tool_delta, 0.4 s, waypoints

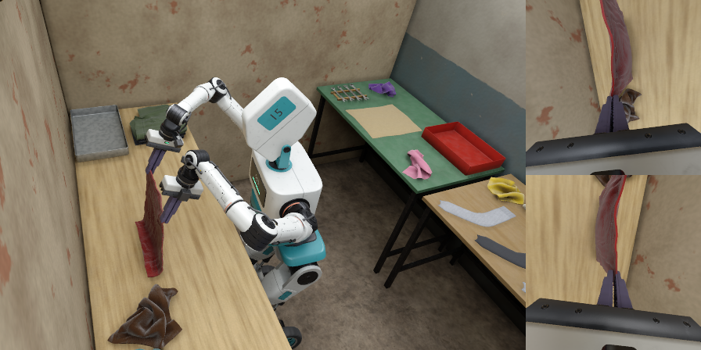R -319 1019 1142, -40 90 -17, -83 -43 -35, 4. L -219 1019 905, -39 90 -17, 83 43 35, 3. Base. Camera 2134, 7 66 75, 99 -11 0

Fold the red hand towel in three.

R500452512507500500502 L500548512493500500497 B500500500
